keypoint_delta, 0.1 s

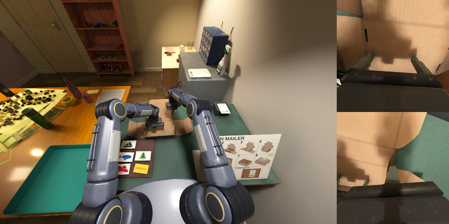R 38 706 628, 0 100 0, 92 0 38, 0. L -103 766 502, 0 100 0, 100 0 8, 109. Base. Head -6 48. Camera 781, 0 74 67, 100 0 0

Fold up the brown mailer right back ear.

R473513498500500500500500500 L499508500506499502497499501 B500500500 E501500
